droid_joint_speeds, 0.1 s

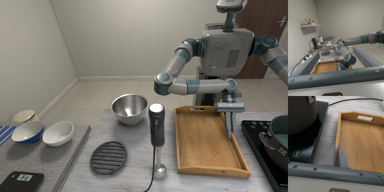R joints 81 28 -97 127 -148 94 100, 618 -72 915, 71 1 -70, 0 -100 -2, 11. L joints 50 25 -3 115 -69 82 -18, 525 102 1252, -1 -100 -7, -100 1 1, 128. Torso joints 677. Camera 1171 -395 1535, -81 -15 -56, -13 99 -8

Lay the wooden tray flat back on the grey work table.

[0.00, 0.00, 0.00, 0.00, 0.00, 0.00, 0.00, 1.00, 0.00, 0.00, 0.00, 0.00, 0.00, 0.00, 0.00, 0.00, 0.000]
